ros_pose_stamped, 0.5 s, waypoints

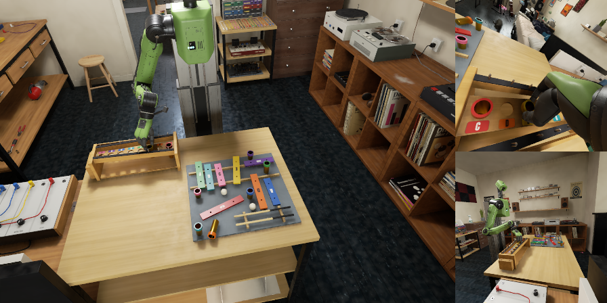R 395 -288 119, 0 0 -100, 86 -50 0, 14, tips 17 27 124, 15 67 125, 7 45 63, -10 44 56. Base. Camera 1441 -64 981, -73 11 -68, 18 98 -3
pose: {position: {x: 0.3953, y: -0.2884, z: 0.1190}, orientation: {x: -0.867, y: -0.499, z: -0.002, w: 0.000}}
gripper: {position: 0.0136}
thumb: {thumb_x: 0.0166, thumb_y: 0.0273, thumb_z: 0.1240}
index: {index_x: 0.0148, index_y: 0.0666, index_z: 0.1251}
middle: {middle_x: 0.0066, middle_y: 0.0452, middle_z: 0.0625}
ring: {ring_x: -0.0100, ring_y: 0.0435, ring_z: 0.0559}
base: {forward: 0.0000, left: 0.0000, turn_left: 0.000}

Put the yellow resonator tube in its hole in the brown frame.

pose: {position: {x: 0.3956, y: -0.2877, z: 0.1179}, orientation: {x: -0.867, y: -0.499, z: -0.003, w: 0.000}}
gripper: {position: 0.0000}
thumb: {thumb_x: 0.0172, thumb_y: 0.0384, thumb_z: 0.1209}
index: {index_x: 0.0168, index_y: 0.0546, index_z: 0.1221}
middle: {middle_x: 0.0066, middle_y: 0.0445, middle_z: 0.0629}
ring: {ring_x: -0.0100, ring_y: 0.0436, ring_z: 0.0559}
